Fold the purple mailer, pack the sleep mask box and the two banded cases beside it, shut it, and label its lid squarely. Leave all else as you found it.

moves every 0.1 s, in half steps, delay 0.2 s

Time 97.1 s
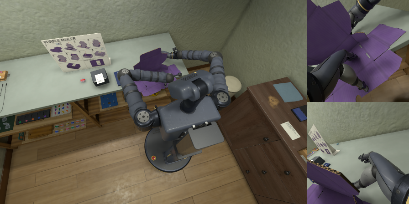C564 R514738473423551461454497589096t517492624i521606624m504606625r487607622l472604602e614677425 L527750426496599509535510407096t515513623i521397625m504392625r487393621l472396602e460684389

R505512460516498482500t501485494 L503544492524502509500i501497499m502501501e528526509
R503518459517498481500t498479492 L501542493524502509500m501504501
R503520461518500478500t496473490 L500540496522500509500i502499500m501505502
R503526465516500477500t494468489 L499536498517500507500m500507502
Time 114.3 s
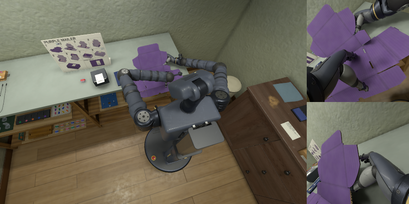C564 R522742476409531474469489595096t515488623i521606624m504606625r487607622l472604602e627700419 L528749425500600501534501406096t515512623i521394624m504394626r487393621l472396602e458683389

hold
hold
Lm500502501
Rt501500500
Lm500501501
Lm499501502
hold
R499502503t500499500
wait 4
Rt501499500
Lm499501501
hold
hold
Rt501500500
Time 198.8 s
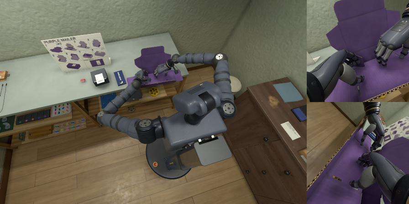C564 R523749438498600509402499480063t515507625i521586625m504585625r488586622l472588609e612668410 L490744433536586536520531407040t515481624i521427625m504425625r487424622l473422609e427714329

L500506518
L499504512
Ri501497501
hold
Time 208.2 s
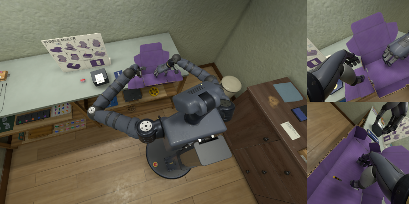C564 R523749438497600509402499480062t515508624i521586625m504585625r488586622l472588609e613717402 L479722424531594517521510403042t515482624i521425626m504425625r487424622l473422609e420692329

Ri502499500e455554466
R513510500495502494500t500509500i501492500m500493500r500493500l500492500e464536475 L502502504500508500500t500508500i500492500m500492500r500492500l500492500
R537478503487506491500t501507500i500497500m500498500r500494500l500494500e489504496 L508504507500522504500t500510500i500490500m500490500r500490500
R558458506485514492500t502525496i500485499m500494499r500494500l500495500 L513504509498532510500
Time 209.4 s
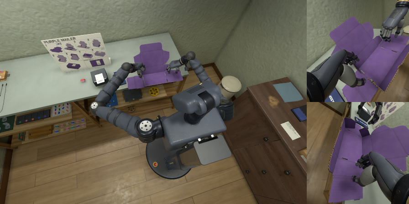C564 R551740441501600500402501518037t515522624i521574625m504575625r488576622l473578609e621732391 L484723426524597501472507404062t515492624i521415626m504415625r487414622l473412609e423691336

R508506507499530516500 L516504506499536507500
R509506509499530516500 L518504505497536508500
R511504508497530517500 L518504505498536510500
R510504506497530517500e499528470 L519506507502536508500e521494530
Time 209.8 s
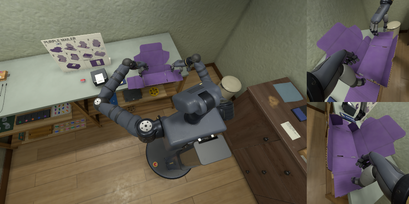C564 R555740443491600499409492541041t515519625i521575625m504575625r488575622l473578609e624737385 L488724427517598494447504415062t515492624i521415626m504415625r487414622l473412609e427692343

R507506506499530516500e485536465 L520510506505534506500
R505504506499530516500e464542462 L522512505507534506500
R507504506499530516500e439546456 L524514504507536506500
R510506506498530514500e423544455 L522514505507536506500
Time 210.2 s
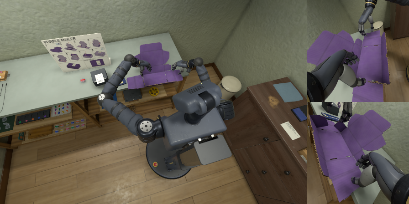C564 R557741445477597501424481563041t515519625i521575625m504575625r488575622l473578609e622746376 L492726429508599492424500435062t515492624i521415626m504415625r487414622l473412609e433692351

R510506506498530514500e419538455 L522514505507536506500
R507506506499532516500e419530456 L522514505507536506500
R507506506499532516500e419522456 L522514505507534506500
R507506506498530514500e421514460 L520528504506528504500
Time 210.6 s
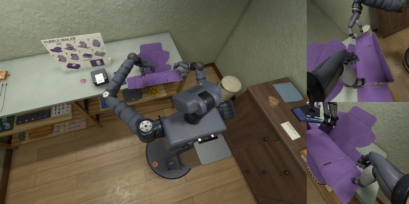C564 R558742447467594506441475577041t515519625i521575625m504575625r488575622l473578609e609753369 L496729430502600495410500456062t515492624i521415626m504415625r487414622l473412609e437693355

R507504506498530514500e420506463 L515560504504518503500
R506504508499530516500e424500465 L510582502501508502500
R502506510497522512500e442496477 L504580500
R501504506498510505500e472496491 L502556499
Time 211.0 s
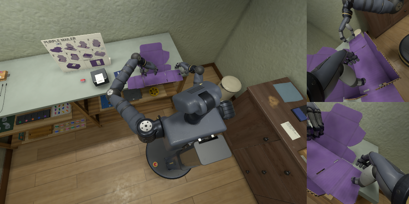C564 R560743448458590513464470589041t515519625i521575625m504575625r488575622l473578609e592756360 L501736431499600499403498475062t515492624i521415626m504415625r487414622l473412609e442696359

L500528500
hold
hold
hold
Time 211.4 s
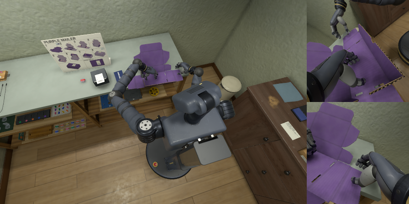C564 R560744450454587516475470592041t515519625i521575625m504575625r488575622l473578609e584756356 L501748431498600499403498476062t515492624i521415626m504415625r487414622l473412609e444702358

hold
Li499499499
L501498497
L500498496i500499500
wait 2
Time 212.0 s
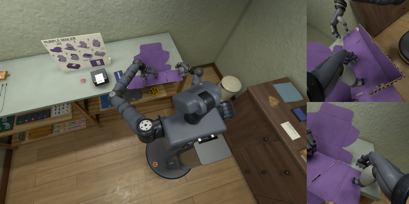C564 R560743450454587516475470592041t515519625i521575625m504575625r488575622l473578609e584756357 L501748431498600499403498476062t515492624i521414625m504415625r487414622l473412609e443702358

Li500501500
hold
R515476495501498497500 L500506500
R535444490499492494500 L500514500
R548426488498490492500 L500520500
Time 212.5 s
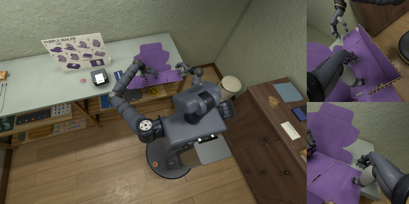C564 R560743449454588516475470592041t515519625i521575625m504575625r488575622l473578609e584756357 L501748431498600499403498476062t515492624i521414625m504415625r487414622l473412609e443702358

R550424489500488491500 L500528500
R548426490499488489500e526468569 L499530498m500498501
R547426491498488490500e523460571 Li500498501
R531450496497492495500 Lm500497501
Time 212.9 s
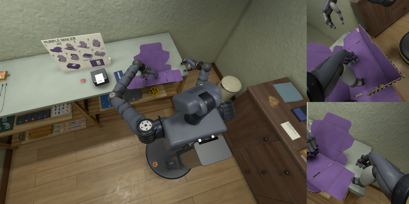C564 R571727446459590513466471589041t515519625i521575625m504575625r488575622l473578609e590752368 L502749431500600500403500476061t515492624i521416625m504416624r487414622l473412609e443703358

R513480500 Li500497501
Lt501499501m500496502
Li500496501
Lm500495501
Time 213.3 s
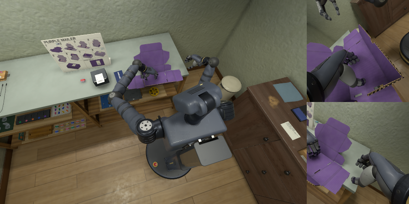C564 R577718444461592511461473588041t515519625i521575625m504575625r488575622l473578609e594746378 L502749431500600501403501476061t515492624i521416625m504416625r487414622l473412609e443703358

Li500496500
R499504507 Lt501500500
R498506510 Li500495500
Lm500495501
hold
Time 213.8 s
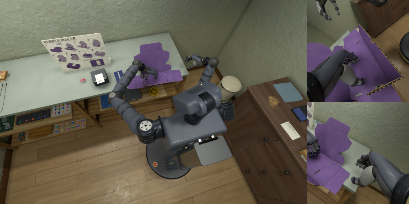C564 R576718445461592511461473588041t515519625i521575625m504575625r488575622l473578609e594746378 L501749431500600501403500476061t515491625i521416626m504415625r487414622l473412609e443703358

R498504505 Lt501501500i500495500
hold
Li500494500
hold
R498498505502498499500
R494494507505494497500 Lm500495501
R491490509512490497500e512498506 Lt501502500
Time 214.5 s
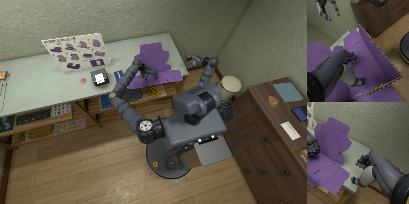C564 R576719445462592511461473588041t515519625i521575625m504575625r488575622l473578609e594746378 L501749431500600501403500476061t515491624i521416626m504415625r487414622l473412609e443703358

R489486510515486495500e519500507
R485482511518482496500e521496508 Li500493499
R481476511522480496500e524496509
R477472509526476494500e528494509 Lm500494501
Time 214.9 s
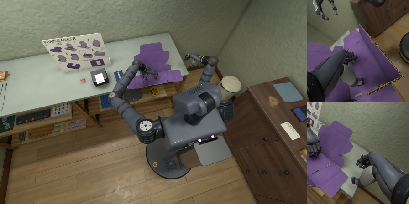C564 R574715446463592516452466581041t515519625i521575625m504575625r488575622l473578609e596746379 L501749431500600501403500476061t515491624i521416625m504415625r487414622l473412609e443703358

R472468507530472493500e531494510 Lm500494502
R467466505532470493500e534492511 Li500500501m500493502
R465466501535466494500e538492511 Li500501501
R463466497536464496500e543490511
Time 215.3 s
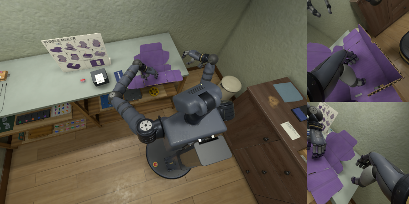C564 R569708448463589529437454562041t515519625i521575625m504575625r488575622l473578609e602744381 L502749431499600501403500476065t515492624i521410625m504416624r487414622l473412609e443703358

R461466492537462498500e547488511 Li500503500m500493502
R458466487537462498500e549486510 Lm500492502
R459466484536462501500e552482511 Li500504501
R461468479535460503500e555480509 Li500505501
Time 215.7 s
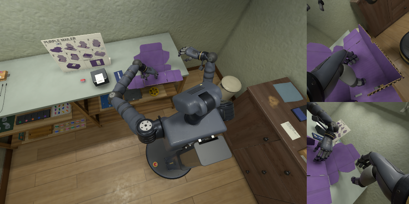C564 R559699446455579543421443523041t515519625i521575625m504575625r488575622l473578609e614741384 L502749431500600501403500476064t515492624i521410625m504416625r487414622l473412609e443703358

R464472475534460506500e558478506 Li500506501m500491503
R467474473531462510500e560474505 Li500507500
R472476474526466512500e563470503 Lt501494500i500503500m500498501
R477478475521470517500e564468500 Lt501486499i500505500m500501500
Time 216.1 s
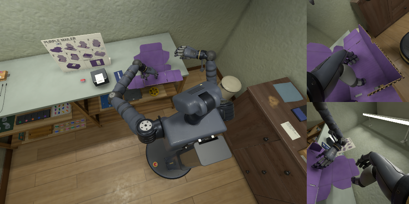C564 R552692441442567546421440488041t515519625i521575625m504575625r488575622l473578609e623737386 L502749431500600501403500476064t515493624i521411626m504416625r487414622l473412609e443703358

R485480483518474518500e563466497 Lt501481499i500507500m500503500
R494482492512480521500e564462494 Lt501485499i500507500m500503500
R503484501507488523500e565460491 Lt500492500i500506500m500501500
R507486506500494522500e559460490 Lt500498500i500505500
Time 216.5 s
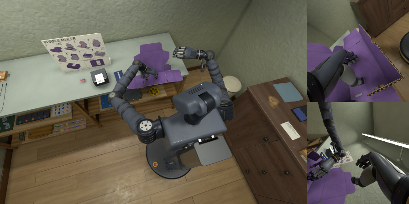C564 R547686435425552542434435463041t515519625i521575625m504575625r488575622l473578609e637730386 L502749431500600501403500476057t515486624i521412625m504416625r487414622l473412609e443703358

R504490505491494524500e548464490 L495530498t500501500i500504500m500499500
R498492496481492525500e535474490 Lt500502500i500503500
R496494491472490524500e525480492 Lt500503501
R497496493467490524500e523484491 Lt500504501i500502501m500498501
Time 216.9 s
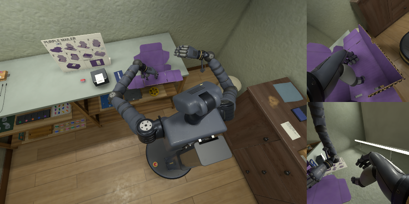C564 R548682434415539536449423461041t515519625i521575625m504575625r488575622l473578609e650721384 L502749431500600500403500476055t515485624i521413625m504417624r487414622l473412609e443703358

R501498502465494523500e521484492
R502502510461498521500e521482492
R499506516458500518500e520478495 Lt500505500
R493510519451502514500e519472498 Li500501500
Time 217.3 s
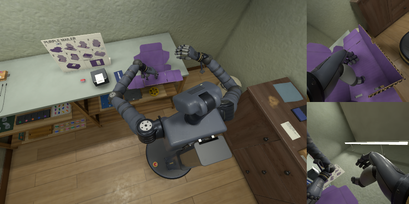C564 R548681432407530523465408480041t515519625i521575625m504575625r488575622l473578609e656717382 L502749431500600500403500476055t515485624i521413625m504417625r487414622l473412609e444703358

R490518520446506508500e520468499
R491532522444508502500e519470498
R495546527442510499500e519468498
R499558527440512495500e520466495
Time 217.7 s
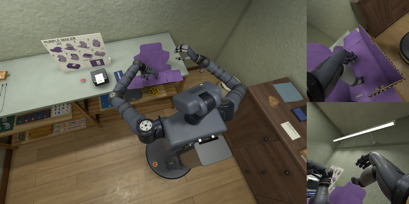C564 R547685436406530514473406522041t515519625i521575625m504575625r488575622l473578609e661710382 L502749431500600500403500476055t515486624i521413625m504417625r487414622l473412609e444703358

R504568522441514493500e519468493
R511578519442514490500e520470491
R515586513440514486500
R519590507442514481500
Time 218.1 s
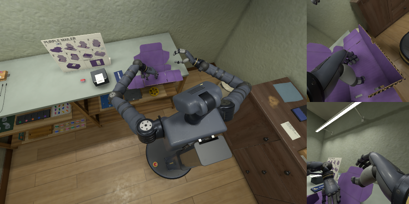C564 R548697440408538508474423558041t515519625i521575625m504575625r488575622l473578609e664704381 L502749431500600500403500476055t515486624i521413625m504417625r487414622l473412609e444703358

R519582507454514473500
R519558511476514467500
R517538516491512467500
R520528519496512469500
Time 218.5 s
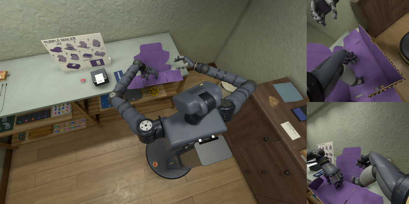C564 R552715441416554501472455585041t515519625i521575625m504575625r488575622l472578609e667697380 L502749431500600500403500476055t515486624i521413625m504417625r487414622l473412609e444703358

R524522522498514472500e504474503
R526518521499514474500e502472504
R527514520500514476500e503474501
R529512519499514479500e501472502
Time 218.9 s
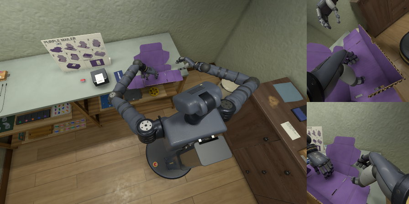C564 R558721444430571507472463589041t515519625i521575625m504575625r488575622l472578609e668690381 L502749431500600500403500476055t515486624i521413625m504417625r487414622l473412609e444703358

R529510519500514482500e504478498
R526508518501512484500e504482498
R525506515500510487500e500482500
R522504514500510487500e502486499
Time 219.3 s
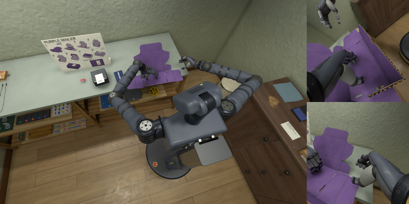C564 R565724448443581514476467591041t515519625i521575625m504575625r488575622l472578609e668685381 L502749431500600500403500476055t515486624i521413625m504417625r487414622l473412609e444703358

R518504514499508489500e502490499
R514504511501506493500e500492500
R511502508502506495500
R504502505500504496500
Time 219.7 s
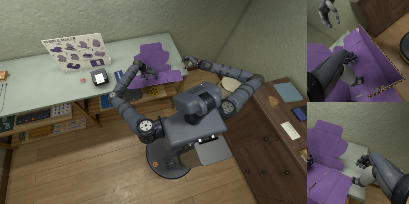C564 R571724451451585517479469593041t515519625i521575625m504575625r488575622l472578609e669682380 L502749431500600500403500476055t515486624i521413625m504417625r487414622l473412609e444703358

R500504504
hold
hold
hold
hold
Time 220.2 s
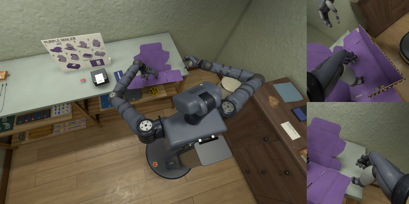C564 R572725451453586519481469593041t515519625i521575625m504575625r488575622l472578609e669681380 L502749431500600500403500476055t515486624i521413625m504417625r487414622l473412609e444703358

hold
R496502502
hold
R497502504
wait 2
R480530518498500501500
R462558531497498504500
R454570538
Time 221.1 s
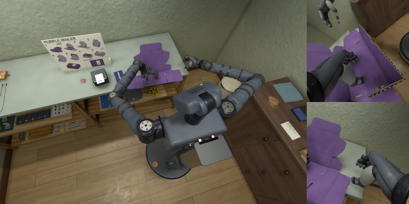C564 R572724451453586519481469593041t515519625i521575625m504575625r488575622l472578609e669681380 L502749431500600500403500476055t515486624i521413625m504417625r487414622l473412609e444703358

R455568539500498504500
R454564538500498509500
R451558537497498512500e456538532
R448538529497496512500
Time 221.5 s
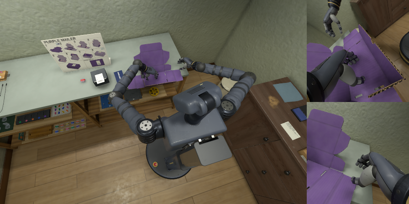C564 R563737458450585517480469593041t515519625i521575625m504575625r488575622l472578609e660688389 L502749431500600500403500476055t515486624i521413625m504417625r487414622l473412609e443703358

R445520520497496512500
R444510504497498512500
R446506493497498512500
R458504487499498507500
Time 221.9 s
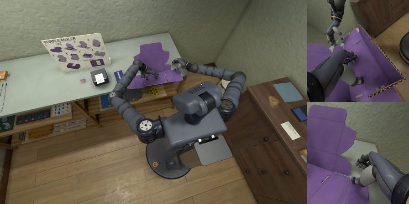C564 R551746463442580514480469593041t515519625i521575625m504575625r488575622l472578609e651695395 L502749431500600500403500476055t515486624i521413625m504417625r487414622l473412609e444703358

R477504484
R493506472
R506508457500502496500
R509496449503504488500e520488491
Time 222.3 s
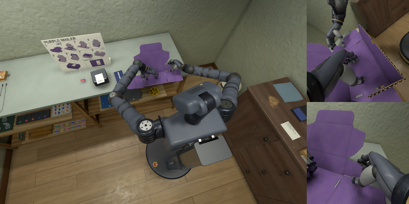C564 R543746460437577512480469593041t515519625i521575625m504575625r488575622l472578609e647700396 L502749431500600500403500476055t515486624i521413625m504417625r487414622l473412609e444703358

R503488445504506480500e513480498
R491492440503506479500e497492504
R482502433501506479500e486502509
R470504450e474508515
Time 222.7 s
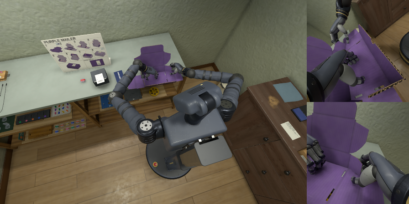C564 R545745449444581516481469593041t515519625i521575625m504575625r488575622l472578609e651699394 L502749431500600500403500476055t515486624i521413625m504417625r487414622l473412609e443703358

R460502472500500496500e467510518
R455500488e461508521
R453498500e459504522
R457500512
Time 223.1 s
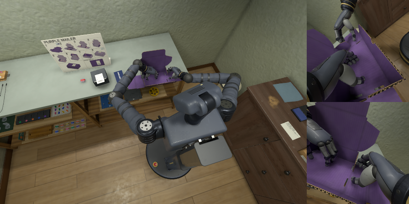C564 R539745438453586519481469593042t515519625i521576625m504575625r488575622l472578609e647701397 L502749431500600500403500476055t515486624i521413625m504417625r487414622l473412609e444703358

R460502519
R466502527i501500501
R473502531
R481504529
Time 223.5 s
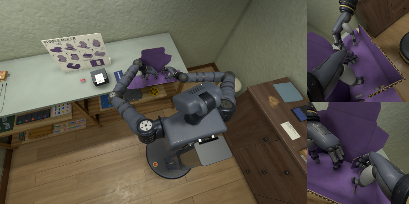C564 R530744439453586518481469593041t515519625i521574625m504575625r488575622l472578609e638702401 L502749431500600500403500476055t515486624i521413625m504417625r487414622l473412609e444703358

R487504524
R492504515
R496504511i499501499
R497504508
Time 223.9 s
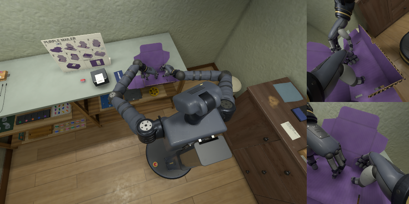C564 R526744444453586518481469593041t515519625i522574626m504575625r488575622l472578609e634702403 L502749431500600500403500476055t515486624i521413625m504417625r487414622l473412609e444703358

hold
hold
R502504499
R517500481e522492494
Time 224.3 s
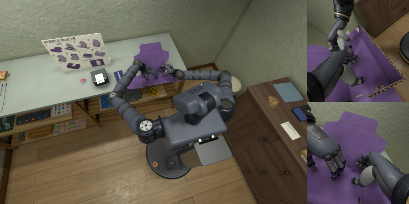C564 R526745445453586518481469593041t515519625i521575625m504574625r488575622l472578609e633702403 L502749431500600500403500476055t515486624i521413625m504417625r487414622l473412609e444703358

R536496465
R553496472
R560500491
R554504512
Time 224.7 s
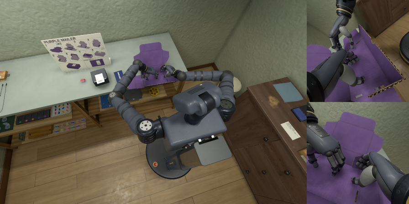C564 R530744441453586519481469593041t515519625i521575625m504575625r488575622l472578609e638701401 L502749431500600500403500476055t515486624i521413625m504417625r487414622l473412609e444703358

R544506523
R525504519
hold
hold
